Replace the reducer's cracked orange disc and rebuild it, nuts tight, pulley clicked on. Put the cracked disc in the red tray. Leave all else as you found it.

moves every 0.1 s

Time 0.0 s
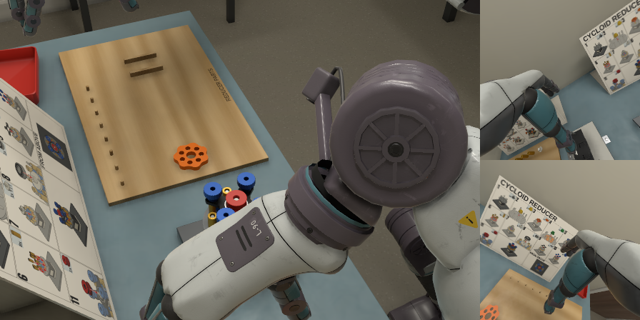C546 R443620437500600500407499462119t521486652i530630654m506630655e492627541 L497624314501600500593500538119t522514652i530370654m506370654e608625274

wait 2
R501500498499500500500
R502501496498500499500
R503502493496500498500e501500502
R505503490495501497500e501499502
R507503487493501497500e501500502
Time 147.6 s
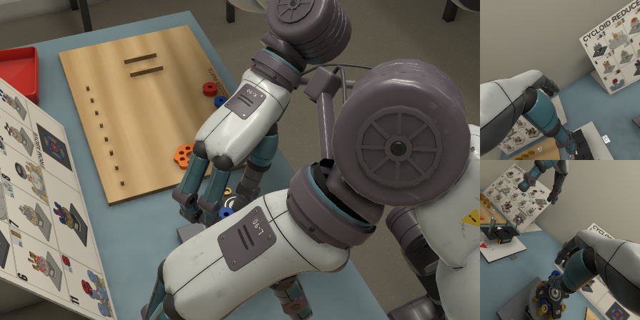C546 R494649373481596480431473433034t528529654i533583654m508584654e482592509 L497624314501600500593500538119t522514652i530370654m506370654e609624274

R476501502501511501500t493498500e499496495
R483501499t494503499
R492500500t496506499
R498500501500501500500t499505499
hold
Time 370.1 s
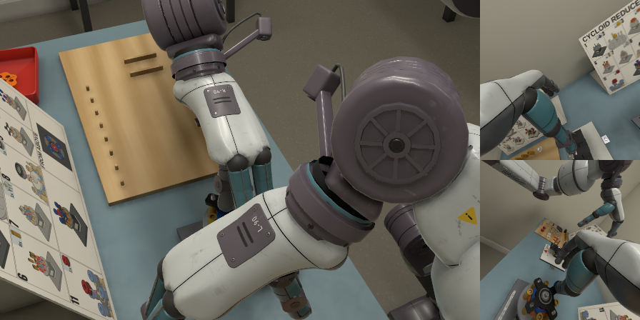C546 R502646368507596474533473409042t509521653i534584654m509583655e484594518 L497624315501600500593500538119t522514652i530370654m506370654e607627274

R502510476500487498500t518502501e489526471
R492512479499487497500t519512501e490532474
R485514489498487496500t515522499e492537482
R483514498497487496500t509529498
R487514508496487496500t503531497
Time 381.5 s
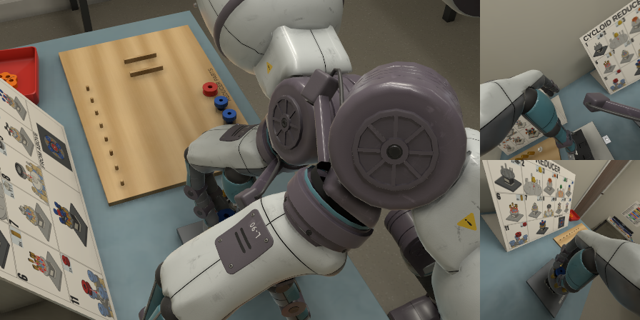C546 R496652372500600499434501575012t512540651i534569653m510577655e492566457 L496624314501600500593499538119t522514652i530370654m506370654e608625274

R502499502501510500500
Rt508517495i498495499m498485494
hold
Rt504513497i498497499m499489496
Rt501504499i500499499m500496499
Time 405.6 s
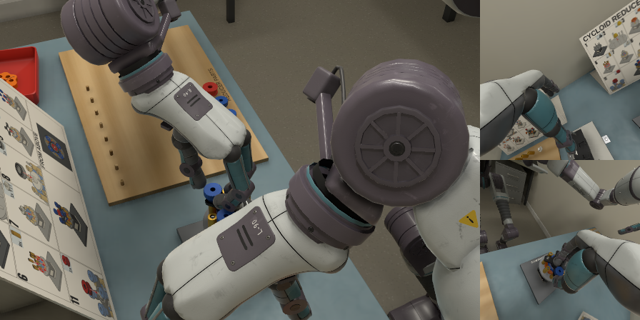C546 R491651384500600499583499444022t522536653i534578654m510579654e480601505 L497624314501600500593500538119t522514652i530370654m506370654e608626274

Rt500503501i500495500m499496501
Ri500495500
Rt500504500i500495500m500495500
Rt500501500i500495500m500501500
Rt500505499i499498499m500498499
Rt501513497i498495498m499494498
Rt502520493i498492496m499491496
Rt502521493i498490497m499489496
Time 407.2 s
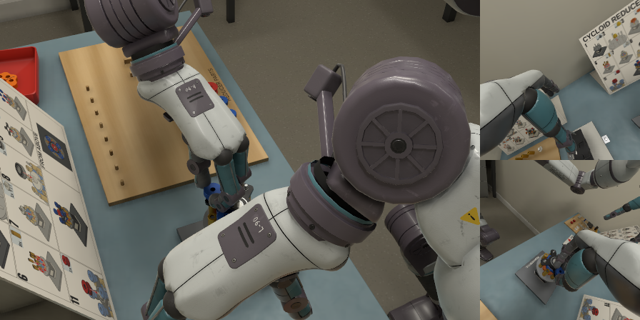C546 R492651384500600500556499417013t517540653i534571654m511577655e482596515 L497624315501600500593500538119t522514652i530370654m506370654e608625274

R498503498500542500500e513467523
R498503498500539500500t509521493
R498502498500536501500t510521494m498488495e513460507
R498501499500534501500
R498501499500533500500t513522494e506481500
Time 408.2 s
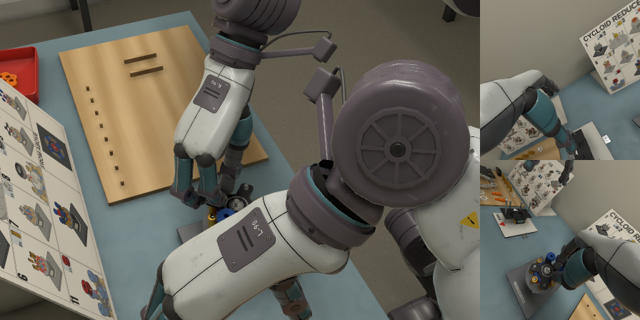C546 R493652383501600499435500424008t526544652i533567653m509578655e486582516 L497624314501600500593500538119t522514652i530370654m506370654e608626274

R496500501501545501500e496483459
R496500502501545501500e498481453
R496501502502545501500t501517494i500501501e499482447
R499500503502538501500
R501500503502523501500t498513495
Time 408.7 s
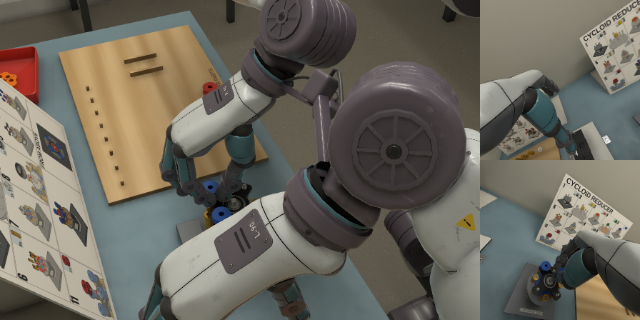C546 R491652382501600498401500489007t525546652i532565653m509580656e485575495 L497624314501600500593499538119t522514652i530370654m506370654e608626274

Rt498514495m498480491
hold
R501500503
Rt498508497m500488495
R500500503t500501500m501498500
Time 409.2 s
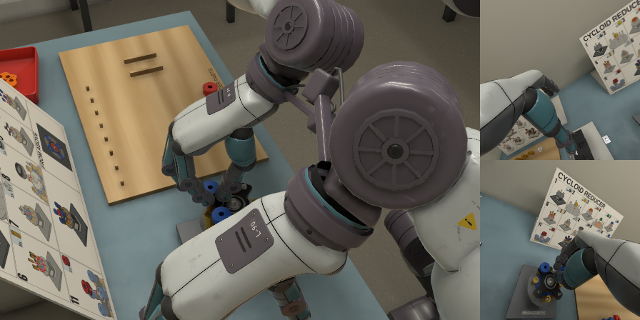C546 R491652383500600499400500496008t525545652i533566653m509580656e485574492 L497624314501600500593499538119t522514652i530370654m506370654e608626274

Rt500499500i500501500m501500500
Rm500501500
Rt500499500i500502500
R500500503m499500499
Rt499495500i500505500m500503499
Rt497489501i501515501m500506499
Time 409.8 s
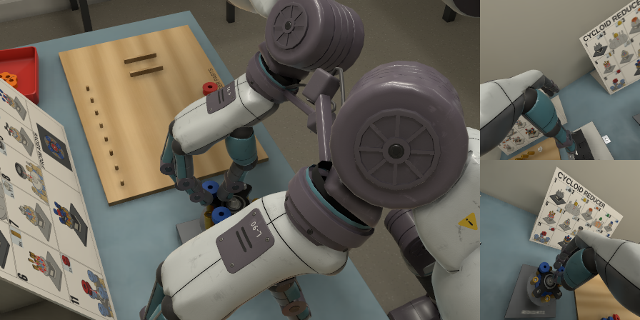C546 R492652383500600500400500496014t526543652i533570653m508584655e485574492 L497624314501600500593499538119t522514652i530370654m506370654e608626274

Rt496486501i501518501
Rt495485501i500516501m500501499
Rt497491501i500505501m500497500
Rt499499501i500498501m501496500
Rt500503500
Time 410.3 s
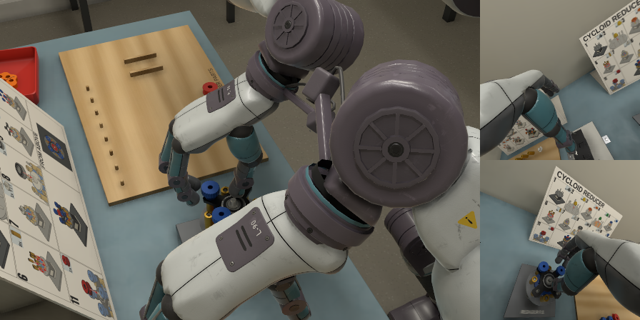C546 R492652383500600500400500496035t521529654i534585655m509584655e485574492 L497624314501600500593500538119t522514652i530370654m506370654e608626274

R500499499t501504500
R500498499
hold
Rt500501500
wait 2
R500493500
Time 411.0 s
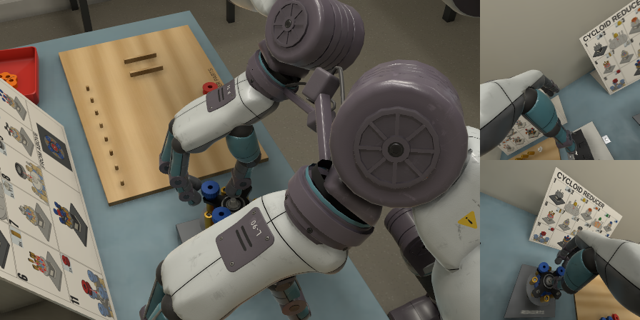C546 R492651383500600500400500496031t521532653i534584655m509584655e485574492 L497624314501600500593500538119t522514652i530370654m506370654e608626274

R500485501500499500500t500501500i500499500m500499500
R501481510500488500500e505492526
R501483523500474500500e507498555
R501488535500463500500e512503579
R501495541499457499500e517515590
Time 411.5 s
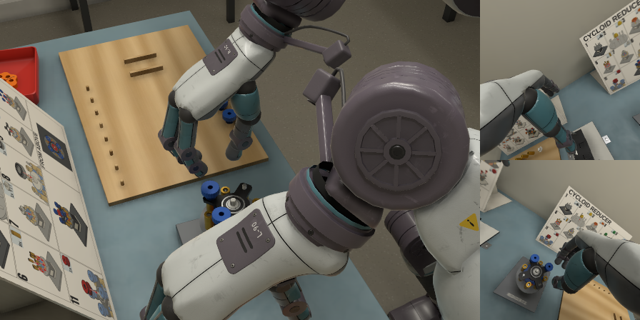C546 R492643393499600501409500458029t522533653i534583655m509583655e488572511 L497624314501600500593500538119t522514652i530370654m506370654e608626274

R502499540499456499500e519528588
R502501536499459499500e521530577
R501502532499462499500e522528564
R501503531499464499500e522526554
R501506530499466499500
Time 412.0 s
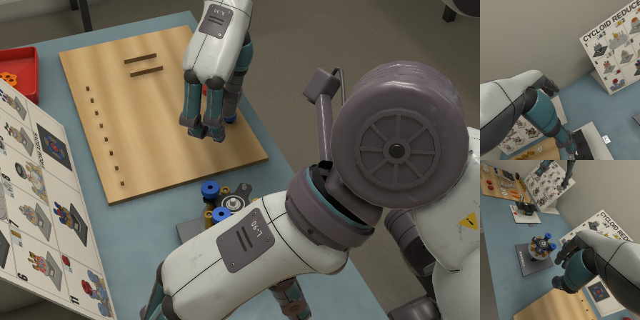C546 R493644410499600500458500409029t522533653i534583655m509583655e498585547 L497624314501600500593500538119t522514652i530370654m506370654e608626274

R501510529499467499500
R501512529500467498500e511536527
R500514529500467498500e508540521
R501518529500467498500
R501520529500466499500
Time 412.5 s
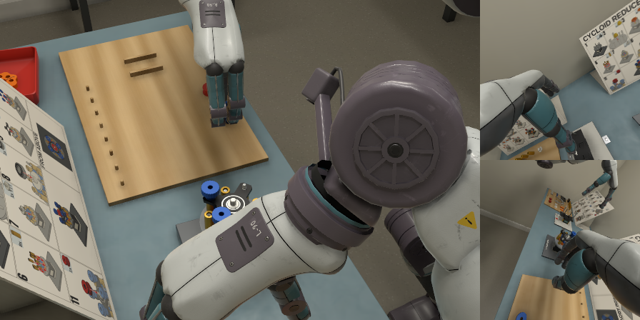C546 R494651425499600499516499401029t522533653i534583655m509583655e504601561 L497624314501600500593500538119t522514652i530370654m506370654e608626274

R501520531500464499500
R502523534501460499500e500516502
R501525537501458499500e498513499
R501527538501455499500e494511493
R502528538502456499500e492510490
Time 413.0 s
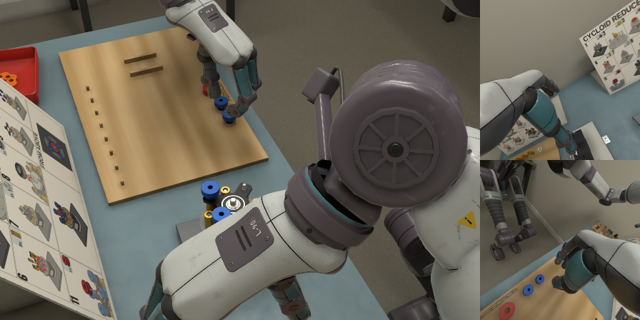C546 R495663444499600498579499438029t522533653i534583655m509583655e505610563 L497624314501600500593500538119t522514652i530370654m506370654e608626274

R502527527502468499500
R501524513502484499500
R500514504
R501506501
R501501500501499500500
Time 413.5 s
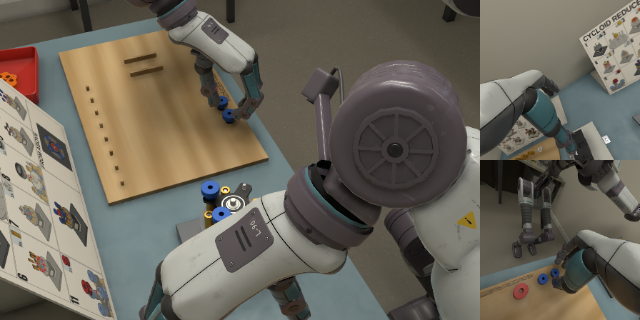C546 R495671449500600500590500457029t522533653i534583655m509583655e503613561 L497624314501600500593499538119t522514652i530370654m506370654e608626274

hold
hold
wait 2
R499500501
hold
hold
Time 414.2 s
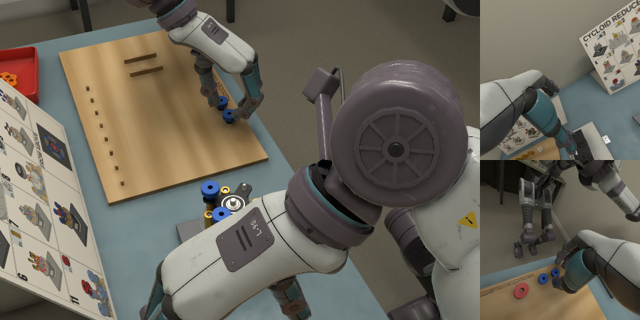C546 R495671449500600500590500457029t522533653i534583655m509583655e503613561 L497624314501600500593500538119t522514652i530370654m506370654e608626274

hold
R501506501
R502512501
R501513501
R500510500
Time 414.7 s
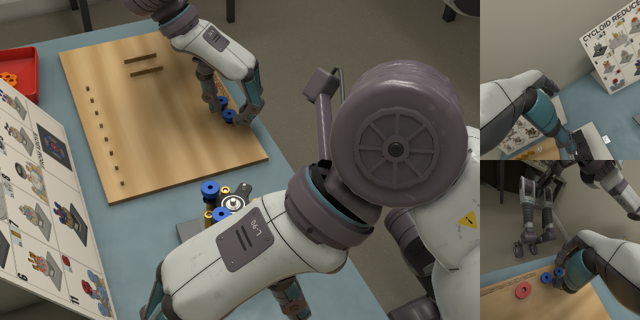C546 R495675450500600500590500457029t522533653i534583655m509583655e503615561 L497624314501600500593500538119t522514652i530370654m506370654e608626274

R500505500
hold
hold
R500500500t500504500i500495500m500496500
Rt500505500i500494500m500494500
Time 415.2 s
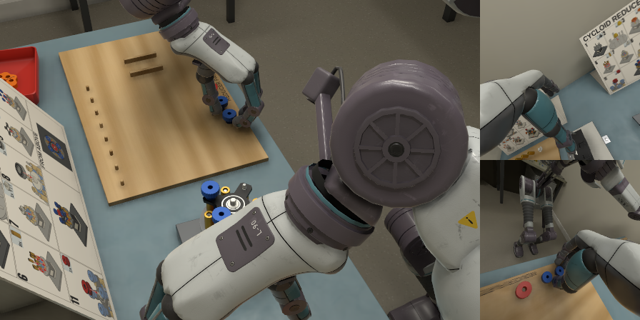C546 R495676450500600500590500457025t522535653i534580655m509581655e503615561 L497624314501600500593500538119t522514652i530370654m506370654e608626274

Rt500505500i500494500m500494500
Rt500505500i500494500m500494500
Rt500505500i500494500m500494500
Rt500500499i500493499m500499499
Rt500505498i499498499m499497498
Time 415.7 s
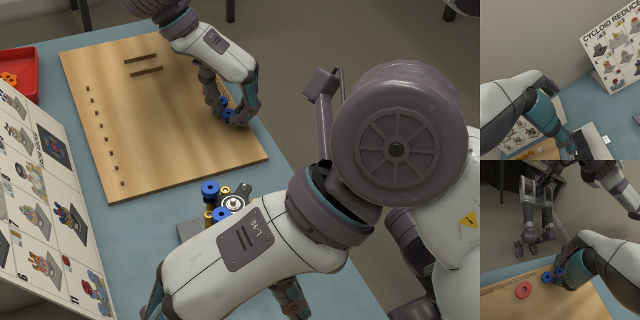C546 R495676450500600500590500457016t522537654i534573655m510575655e503615561 L497624314501600500593500538119t522514652i530370654m506370654e608626274

Rt501510497i499497498m499496497
hold
Rm500496499
hold
hold
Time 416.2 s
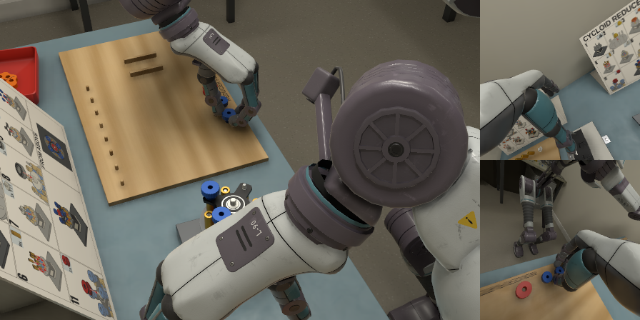C546 R495676450500600500590500457015t522539653i534574655m509575655e503615561 L497624314501600500593500538119t522514652i530370654m506370654e608626274

Rt500508498
hold
hold
R500495500
R500489500
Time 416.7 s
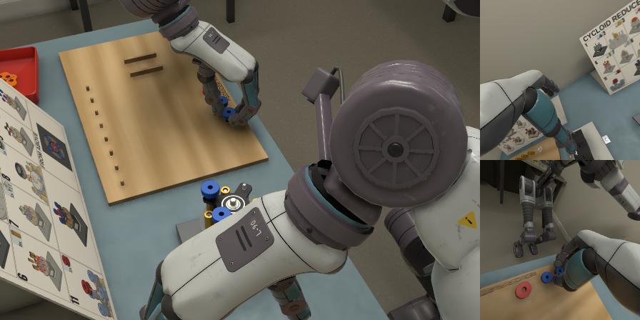C546 R495675450500600500590500457015t522539653i534574654m509575655e503615561 L497624314501600500593499538119t522514652i530370654m506370654e608626274

R500478498e499491499
R501469493e496487495
R503464477500498500500e486485481
R505464459500495500500e475484464
R506466448500494500500e470484453
